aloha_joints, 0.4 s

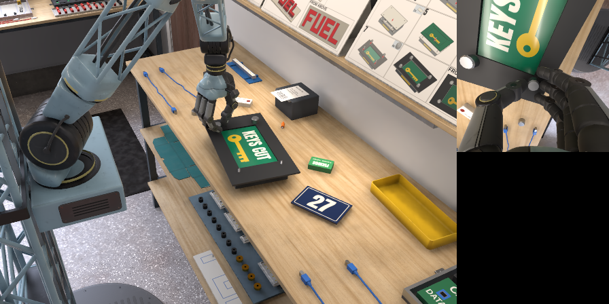R joints 23 36 58 125 -46 44 -128, 531 209 79, 0 0 -100, -97 -23 0, 23, tips 0 -22 176, 30 15 176, 0 24 179, -30 14 177. Torso joints 487. Camera 98 -1019 869, 29 77 -57, 93 -37 -2
[0.409, 0.636, 1.015, 2.181, -0.806, 0.769, -2.226, 0.15, 0.000, -0.022, 0.176, 0.030, 0.015, 0.176, 0.000, 0.024, 0.179, -0.030, 0.014, 0.177, 0.487]

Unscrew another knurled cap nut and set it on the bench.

[0.317, 0.557, 0.878, 2.186, -0.679, 0.696, -1.754, 0.20, 0.000, -0.028, 0.175, 0.030, 0.022, 0.176, 0.000, 0.030, 0.178, -0.030, 0.021, 0.177, 0.487]
